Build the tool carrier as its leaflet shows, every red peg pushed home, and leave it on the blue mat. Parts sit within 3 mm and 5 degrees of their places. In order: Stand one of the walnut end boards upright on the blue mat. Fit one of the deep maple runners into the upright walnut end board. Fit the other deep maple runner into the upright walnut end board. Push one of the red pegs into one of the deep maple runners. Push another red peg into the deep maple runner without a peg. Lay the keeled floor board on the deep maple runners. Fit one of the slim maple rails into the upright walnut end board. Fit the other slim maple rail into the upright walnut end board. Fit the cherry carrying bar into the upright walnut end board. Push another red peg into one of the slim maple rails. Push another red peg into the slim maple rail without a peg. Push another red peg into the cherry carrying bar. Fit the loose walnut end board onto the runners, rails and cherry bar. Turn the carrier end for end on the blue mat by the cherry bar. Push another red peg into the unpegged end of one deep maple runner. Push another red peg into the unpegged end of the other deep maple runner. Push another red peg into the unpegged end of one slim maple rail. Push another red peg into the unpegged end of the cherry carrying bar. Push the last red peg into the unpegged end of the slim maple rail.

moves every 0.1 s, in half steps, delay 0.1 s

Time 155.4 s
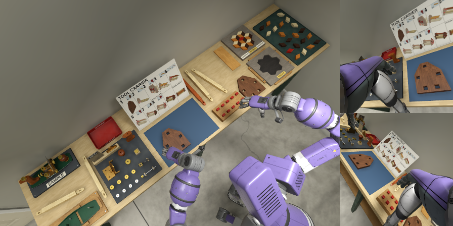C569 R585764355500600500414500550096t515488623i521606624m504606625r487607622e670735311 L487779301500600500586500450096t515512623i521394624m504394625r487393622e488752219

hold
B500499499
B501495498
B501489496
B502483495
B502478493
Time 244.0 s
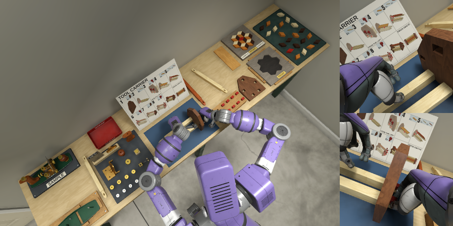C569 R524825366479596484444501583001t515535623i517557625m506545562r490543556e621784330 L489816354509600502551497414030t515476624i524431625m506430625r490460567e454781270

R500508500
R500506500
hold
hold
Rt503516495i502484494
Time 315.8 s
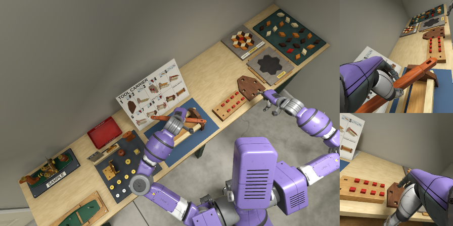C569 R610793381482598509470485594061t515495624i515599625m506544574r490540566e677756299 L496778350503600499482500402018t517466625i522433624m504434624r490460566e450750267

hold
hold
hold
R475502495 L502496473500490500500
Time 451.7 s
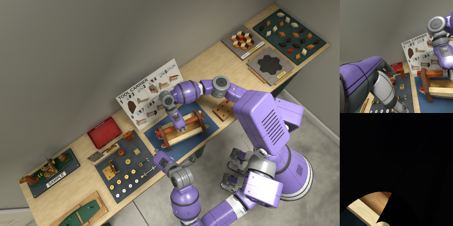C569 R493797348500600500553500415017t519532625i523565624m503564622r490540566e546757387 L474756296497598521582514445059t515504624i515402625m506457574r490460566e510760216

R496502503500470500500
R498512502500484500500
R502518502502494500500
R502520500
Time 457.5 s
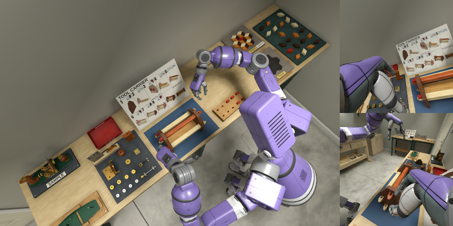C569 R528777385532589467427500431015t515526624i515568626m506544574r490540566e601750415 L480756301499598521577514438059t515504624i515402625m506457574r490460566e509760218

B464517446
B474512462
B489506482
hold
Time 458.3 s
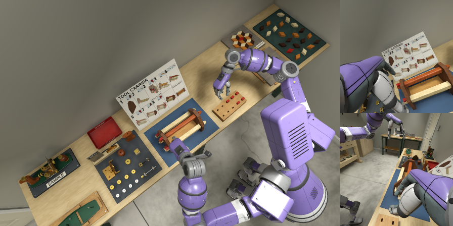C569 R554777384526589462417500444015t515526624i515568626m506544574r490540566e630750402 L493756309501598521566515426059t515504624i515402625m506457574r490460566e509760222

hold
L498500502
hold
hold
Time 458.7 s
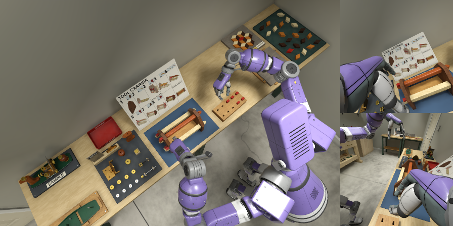C569 R555776384526589463417500444015t515526624i515568626m506544574r490540566e630750402 L494756309501598521566515426059t515504624i515402625m506457574r490460566e509760222

hold
hold
R500502498
R497506496498502500500
R495510495496504501500
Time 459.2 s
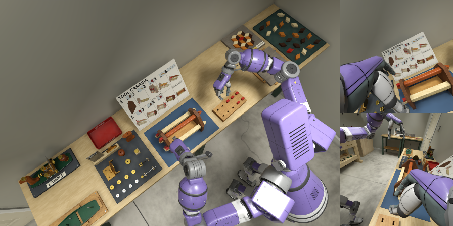C569 R555776383526589463417500444015t515526624i515568626m506544574r490540566e630750402 L494756309501598521566515426059t515504624i515402625m506457574r490460566e509760222

R495516495494504501500e502524502
R493520491492504501500e498536502
R492524489490506501500e503538504
R492528487488510500500e505538503
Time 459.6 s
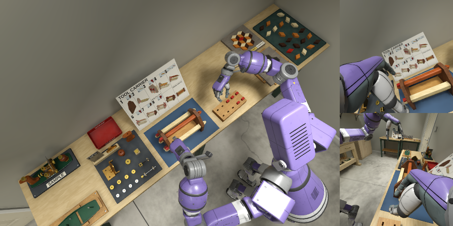C569 R553780382524587458416497446015t515526624i515568626m506544574r490540566e631754402 L494756309501598521566515426059t515504624i515402625m506457574r490460566e509759222

R492528489486512500500e508548501
R492528489484512502500e510550499
R492536489484514502500e514554498
R495534491484518500500e518556497
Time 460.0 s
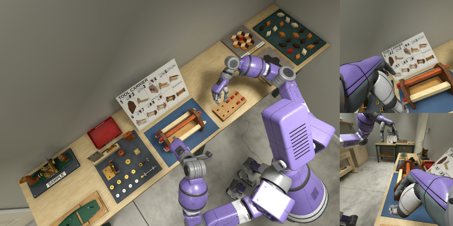C569 R552785379520583448412492453015t515526624i515568626m506544574r490540566e632763403 L494756308501598521566515426059t515504624i515402625m506457574r490460566e509760222

R497534492482520501500e523560495
R500534498480524501500e529562492
R502534502480526501500e533560489
R505536507480528499500e538564485
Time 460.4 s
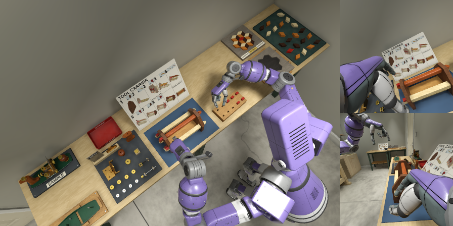C569 R550792377510575434406486470015t515526624i515568626m506544574r490540566e636775402 L494756308501598521566515426059t515504624i515402625m506457574r490460566e509760222

R510534511480528499500e542560482
R514534516480532499500e548556479
R519536524481534497500e553554474
R524534527483536496500e555548472
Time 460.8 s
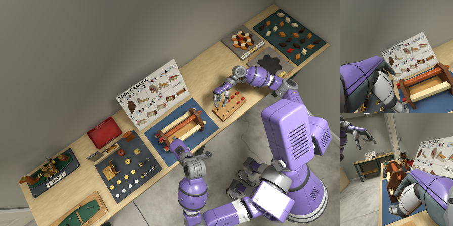C569 R552799380495565424402484493015t515526624i515568626m506544574r490540566e645788398 L494756308501598521566515426059t515504624i515402625m506457574r490460566e509760222

R527532531483534496500e557542472
R533532536485536496500e560536469
R538532539487536494500e562530469
R542526539489536493500e562522469
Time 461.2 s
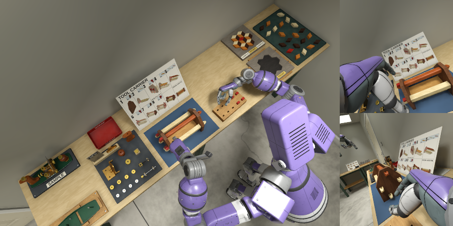C569 R558806386476556421403488520015t515526624i515568626m506544574r490540566e657797392 L494756309501598521566515426059t515504624i515402625m506457574r490460566e509760222

R544526540491536493500e562516467
R546522542493534495500e560508467
R548518542495532495500e556504470
R548516538495530493500e555500472
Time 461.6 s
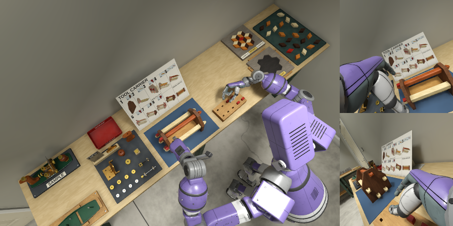C569 R565810394461553425410493542015t515526624i515568626m506544574r490540566e670800385 L494756308501598521566515426059t515504624i515402625m506457574r490460566e509760222

R547512536497528492500e551494475
R545508534499526494500e547488475
R545504532501524494500e543488476
R540502527501522496500e537486479
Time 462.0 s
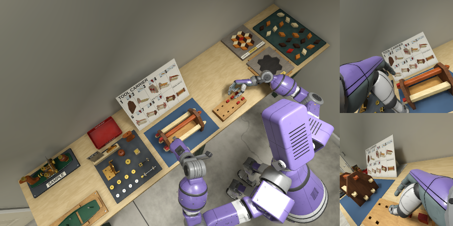C569 R576812403447554435422498562015t515526624i515568626m506544574r490540566e681799380 L494756309501598521566515426059t515504624i515402625m506457574r490460566e509760222

R536502523501518496500e536484483
R531500522503516495500e530484486
R527498516503514495500e525486488
R522496515501512496500e521486489
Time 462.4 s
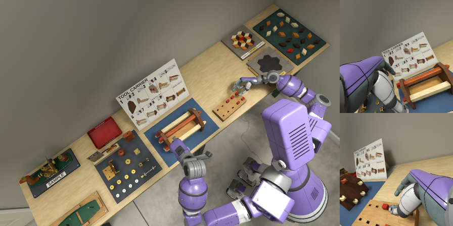C569 R582813408441556442429500571015t515526624i515568626m506544574r490540566e688796376 L494756308501598521566515426059t515504624i515402625m506457574r490460566e509760222

R520496511502508498500e517488492
R515496508502506498500e513490494
R509498505502504498500e510492497
R505498503
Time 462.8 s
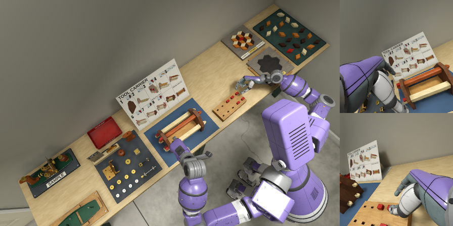C569 R586812410439558447435500576015t515526624i515568626m506544574r490540566e692794374 L494756308501598521566515426059t515504624i515402625m506457574r490460566e509760222

R502500502500502500500
hold
hold
R498502500 L498502502500502500500
R498512500 L487510510498508500500
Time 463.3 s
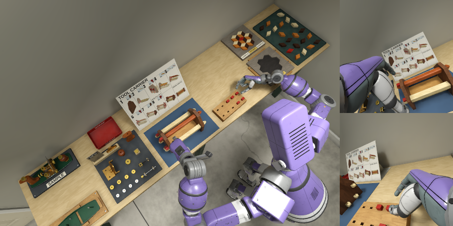C569 R587812411438559448436500577015t515526624i515568626m506544574r490540566e692793374 L494756308501598521566515426059t515504624i515402625m506457574r490460566e509760222

R498524500500498500500 L475520522494516503500
R498530500 L457532536490526503500
R500530500 L444542546486536504500
R500518500 L435552554487542506500
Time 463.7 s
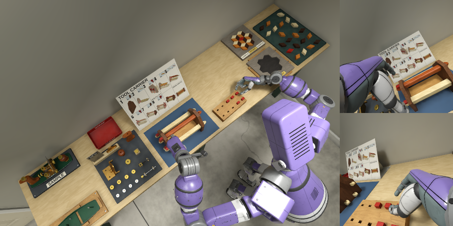C569 R586816411438559448435500576015t515526624i515568626m506544574r490540566e692795373 L489759312502599517557513419059t515504624i515402625m506457574r490460566e507762226

L431554558485544506500
L435552556487542508500
L441546553487540508500
L455536539491530505500
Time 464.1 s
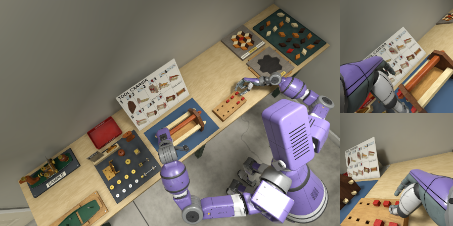C569 R586818411438559448435500576015t515526624i515568626m506544574r490540566e691796373 L475770323503600506530505405059t515504624i515402625m506457574r490460566e504764241

L469524527493522505500
L482512513
hold
L500500500500500500500
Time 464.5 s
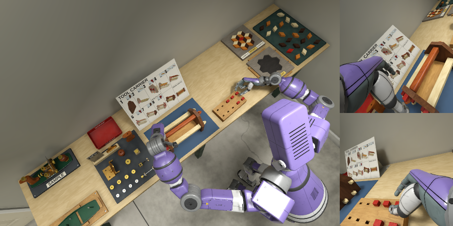C569 R586818411438559448435500576015t515526624i515568626m506544574r490540566e691796373 L468776329500600500513500401059t515504624i515402625m506457574r490460566e504763252

hold
hold
hold
hold
R501516508 L500500500
